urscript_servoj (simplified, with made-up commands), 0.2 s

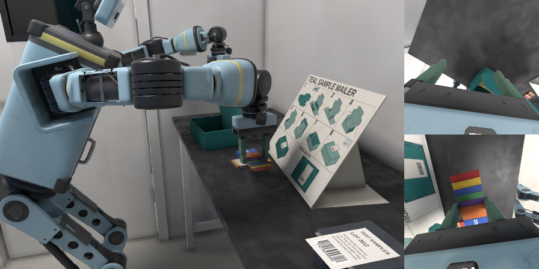R joints 129 53 -106 92 -85 83 -57, 549 -343 905, 0 -1 -100, -100 -7 0, 56. L joints 131 36 -91 67 -83 100 -123, 622 290 1032, 1 0 -100, 43 -90 1, 110. Torso joints 386. Base. Camera 247 -1120 1235, 19 94 -30, 98 -21 -5
right: servoj([2.2486, 0.9327, -1.8418, 1.6051, -1.4752, 1.4441, -0.9885])
right: rq_move(126)
left: servoj([2.2936, 0.6261, -1.5833, 1.1655, -1.4478, 1.7461, -2.1515])
left: rq_move(0)
set_torso([0.386])
set_base([0.000, 0.000, 0.0000])

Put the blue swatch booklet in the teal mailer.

right: servoj([2.2490, 0.8415, -1.8082, 1.6709, -1.4650, 1.4597, -0.8317])
right: rq_move(135)
set_base([0.000, 0.000, 0.0001])
